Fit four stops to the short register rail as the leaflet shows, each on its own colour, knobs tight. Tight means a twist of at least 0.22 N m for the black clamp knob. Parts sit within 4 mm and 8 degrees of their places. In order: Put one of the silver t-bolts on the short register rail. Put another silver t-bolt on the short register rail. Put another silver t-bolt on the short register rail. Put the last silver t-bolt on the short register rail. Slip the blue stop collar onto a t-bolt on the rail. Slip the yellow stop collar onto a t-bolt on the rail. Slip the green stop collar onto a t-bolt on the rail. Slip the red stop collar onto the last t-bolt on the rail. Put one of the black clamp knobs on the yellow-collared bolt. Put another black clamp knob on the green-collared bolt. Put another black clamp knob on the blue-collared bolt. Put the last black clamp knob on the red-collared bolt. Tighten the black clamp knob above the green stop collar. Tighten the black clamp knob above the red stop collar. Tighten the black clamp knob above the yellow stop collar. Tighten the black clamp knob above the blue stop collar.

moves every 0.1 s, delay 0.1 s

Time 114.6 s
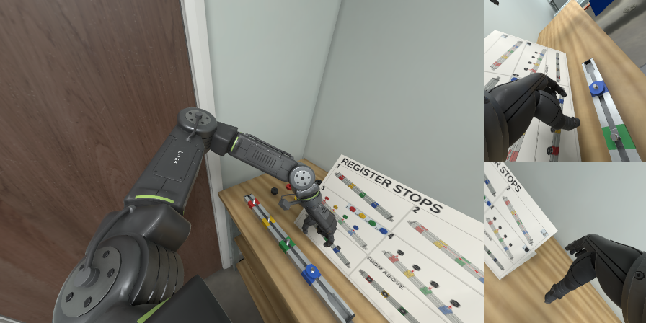C535 R622561242500600500571500570081t513490603i518589604m503590605r489590602l476588586e603538153 L556616316500600500425500566031t513491605i513431605m505463562r491466555l482467550e472545344

hold
hold
hold
hold
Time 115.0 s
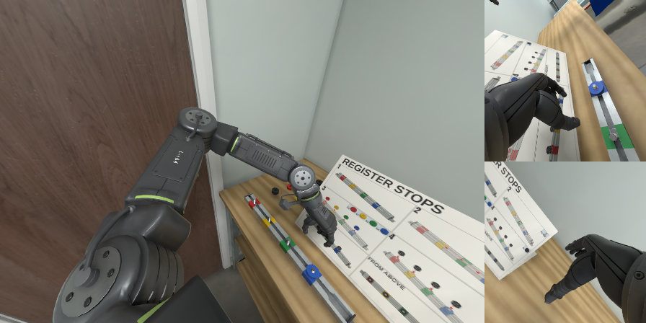C535 R622561242500600500571500570081t513490603i518589604m503590605r489590602l476588586e604538153 L556616316500600500425500566031t513491605i513431605m505463562r491466555l482467550e473545344

L497498508500499500500
L495496519500497500500
L491493536500495500500
L488490551500493500500
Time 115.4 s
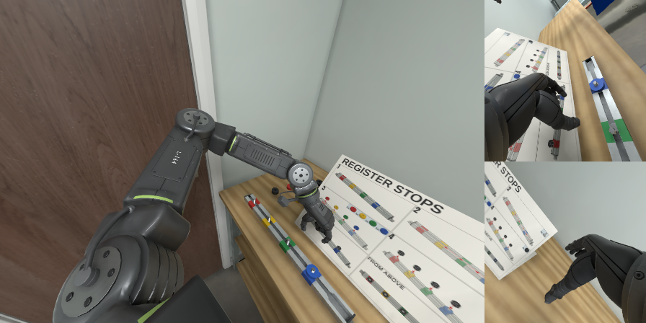C535 R622561242500600500571500570081t513490603i518589604m503590605r489590602l476588586e604538153 L555615321500600500423500564031t513491605i513431605m505463562r491466555l482467550e470546345

L486488562500492500500e479504500
L485488568500491500500
L487490570501491500500
L492493570501491500500
